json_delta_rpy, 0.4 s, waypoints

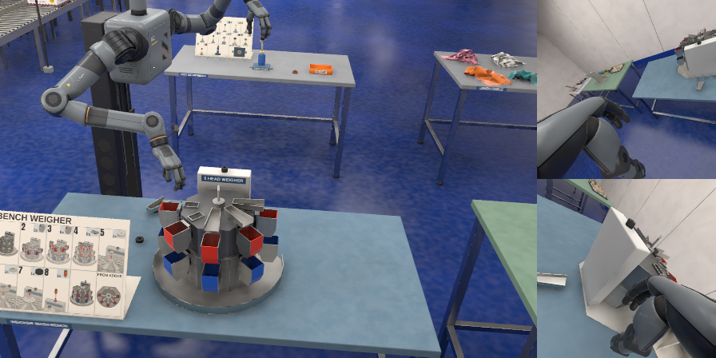R 334 -439 942, -1 -1 -100, 76 -64 0, 54, tips 17 12 124, 27 82 125, 6 82 125, -13 40 66. L 469 281 1313, 1 1 -100, -86 51 0, 69, tips 17 -4 124, 27 -89 125, 6 -89 125, -13 -40 67. Base. Camera 924 -1870 1865, -15 85 -51, 98 20 5

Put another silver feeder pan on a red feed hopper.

{"right": {"position": {"x": 77.9, "y": 98.4, "z": -77.4}, "rotation": {"roll": 0.8, "pitch": 0.0, "yaw": 25.5}, "grip": 0.57, "thumb": {"thumb_x": -0.3, "thumb_y": 0.0, "thumb_z": 0.0}, "index": {"index_x": 0.1, "index_y": 0.2, "index_z": 0.0}, "middle": {"middle_x": 0.0, "middle_y": 0.1, "middle_z": 0.0}, "ring": {"ring_x": -0.1, "ring_y": 0.0, "ring_z": 0.1}}, "left": {"position": {"x": 0.2, "y": -0.3, "z": 0.1}, "thumb": {"thumb_x": 0.2, "thumb_y": -0.2, "thumb_z": -0.1}, "index": {"index_x": 0.2, "index_y": 0.3, "index_z": 0.0}, "middle": {"middle_x": 0.0, "middle_y": 0.3, "middle_z": 0.0}, "ring": {"ring_x": 0.0, "ring_y": 0.0, "ring_z": 0.1}}}
